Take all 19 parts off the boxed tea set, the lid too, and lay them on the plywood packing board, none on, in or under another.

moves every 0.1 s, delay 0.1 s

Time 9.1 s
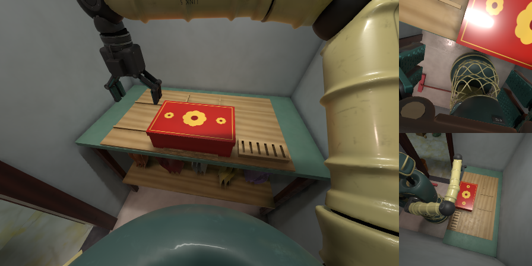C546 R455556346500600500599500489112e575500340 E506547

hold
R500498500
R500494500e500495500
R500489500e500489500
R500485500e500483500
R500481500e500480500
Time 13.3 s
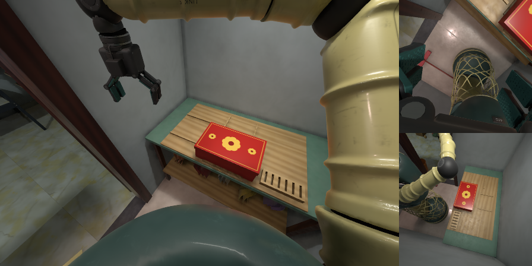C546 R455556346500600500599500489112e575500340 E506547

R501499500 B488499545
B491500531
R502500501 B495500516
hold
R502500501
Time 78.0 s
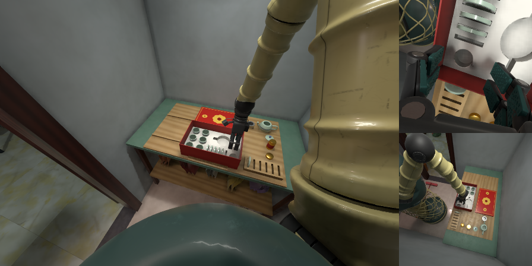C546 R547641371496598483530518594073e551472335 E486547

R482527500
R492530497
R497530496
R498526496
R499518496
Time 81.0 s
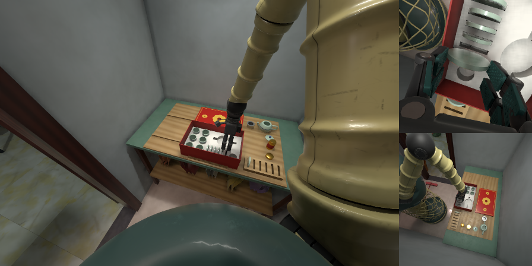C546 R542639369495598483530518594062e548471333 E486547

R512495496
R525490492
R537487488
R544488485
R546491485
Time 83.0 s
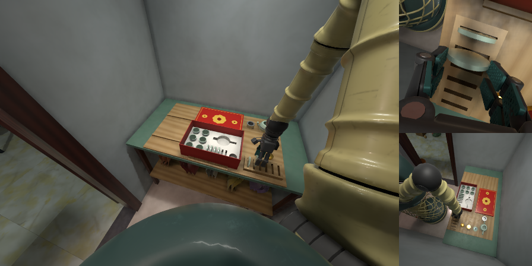C546 R588656354495598483530518594062e585481340 E486547

R499501500
R501504499
R501509499
R500514499
R500516500
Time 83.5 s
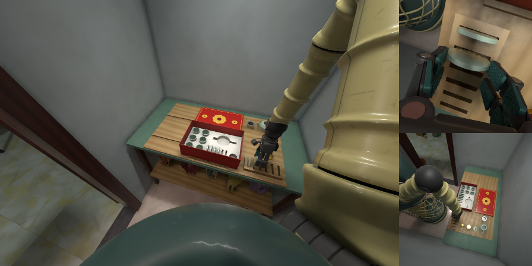C546 R588659354494598483530518594062e586483342 E486547

R500513500
R500509499
hold
hold
R499502500500500499514
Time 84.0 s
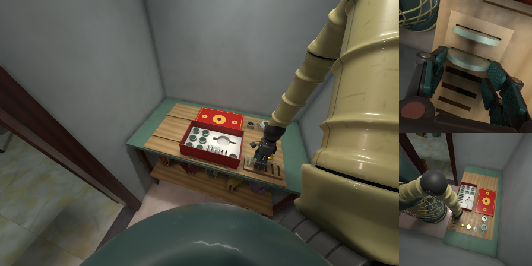C546 R588663354494598483530518594062e588488346 E486547

R499502500500500499511
hold
hold
R500497500
R501486502
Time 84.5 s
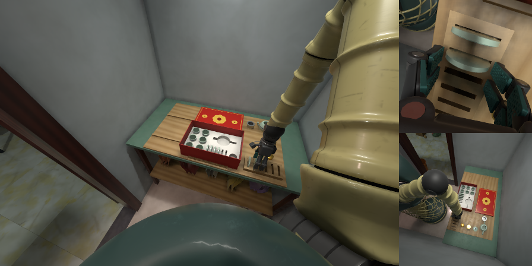C546 R588664354495598483530518594073e587488346 E486547

R500472504
R498462506e488470474
R493459508e483470473
R481463513e478474477
R469469516e471479483
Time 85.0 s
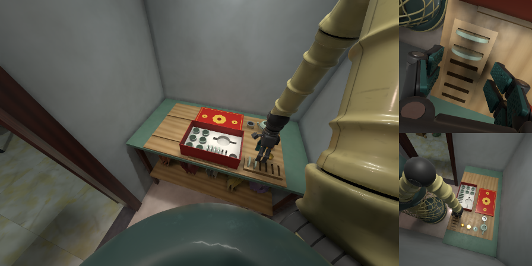C546 R586647358495599484530517594073e582476336 E486547

R460477517e467486490
R455484516e467491495
R452490516e467496500
R451495516e468500503
R450501515e470504507
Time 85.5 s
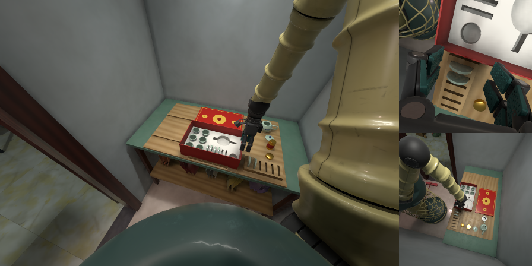C546 R560636368496598483530517594073e559469331 E486547

R451507513e471508511
R454514511e474512515
R460521508e478517518
R473526503e486519520
R487528499e495520521
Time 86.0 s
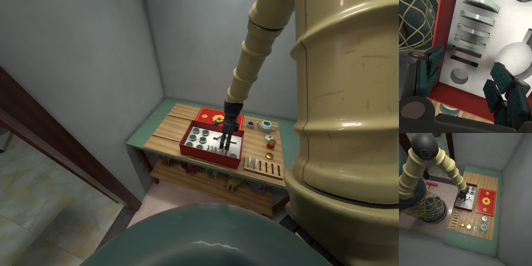C546 R538645372496598483530518594073e545476339 E486547

R495530496e501521522
R498530495e503522522
R498524496e502517517
R499515497e501512511
R500507498e502505505
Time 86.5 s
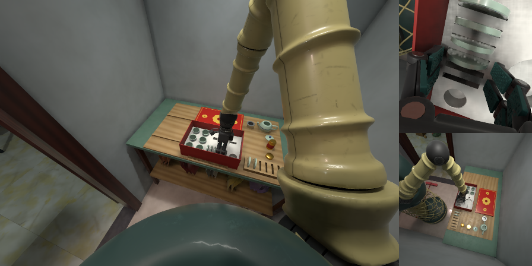C546 R536658371495598483530518594073e544485347 E486547

Re502502501
hold
hold
R500500500500500500481
hold
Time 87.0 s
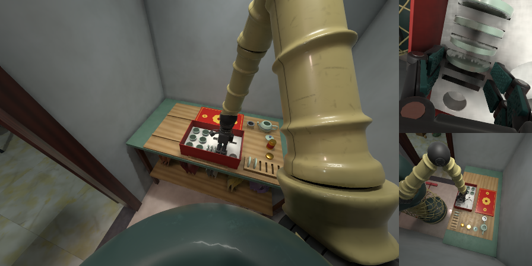C546 R536659370495598483530518594073e545486349 E486547

hold
hold
R500498500
R500490500
R499480499
R499469499
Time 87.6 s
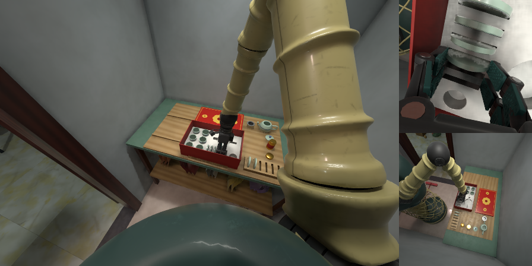C546 R536656370495598483530518594062e545483345 E486547

R500463499e498473473
R500465500e498475474
R500473500e499481479
R500485500e500490488
Re500497496
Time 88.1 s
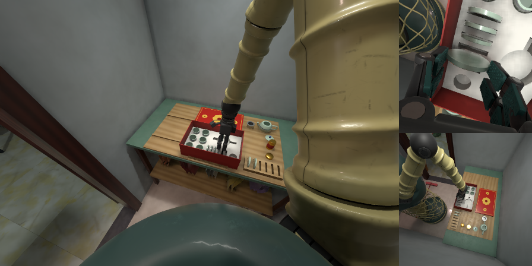C546 R536640370495598483530517594062e545472335 E486547

hold
hold
R513496495
R527491490
R538489487
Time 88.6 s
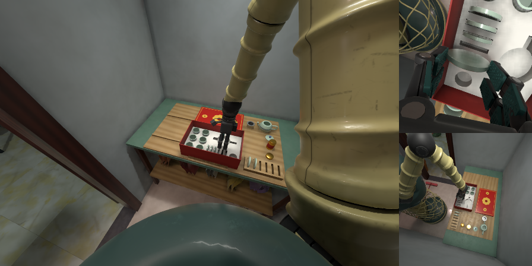C546 R540638369495598483530518594062e550469332 E486547

R545489486
R547491485e529490487
R548493484e527492488
R549496484e527495490
R549499485e528498492
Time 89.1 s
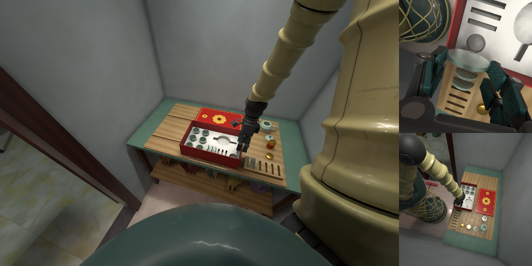C546 R562634362494598483530518594062e564465326 E486547

R548505485e529502497
R547512486e529507502
R542521488e528514511
R535528490e526520518
R525534493e521525525
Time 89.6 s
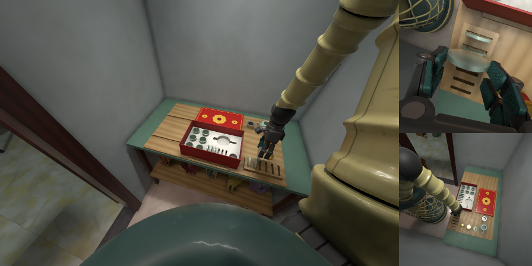C546 R588639354494598483530518594062e582468326 E486547

R514536496e516528528
R506530498e509523523
R502520499e505516516
R500509499e502508508
Re501502502
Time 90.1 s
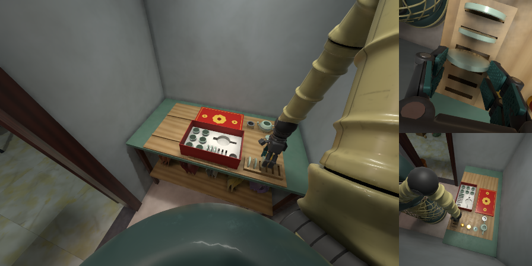C546 R596656351495598483530518594062e591481338 E486547

hold
hold
R499500500
hold
R500501500
R502503500
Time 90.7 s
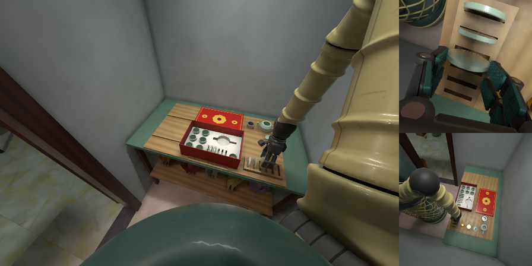C546 R596656352495598483530518594062e591481338 E486547

R502507500
R501512500
R500514500
R500513500
R500509499
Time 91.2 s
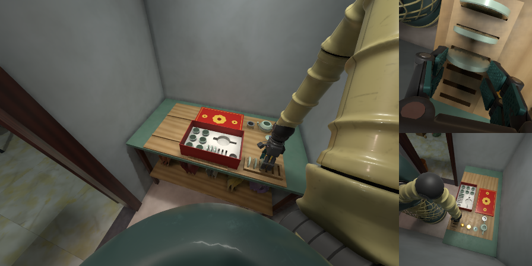C546 R596662352495598483530518594062e593486342 E486547

hold
hold
hold
R500499499500500500515
R500499499500500500511
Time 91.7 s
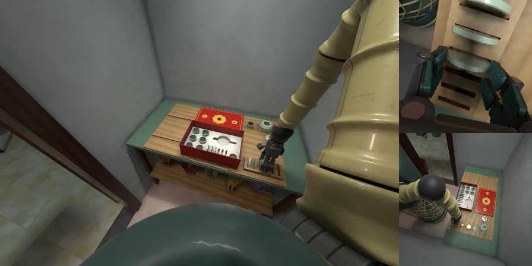C546 R596663352495598483530518594063e594488343 E486547

hold
R499500500
hold
hold
R500492501
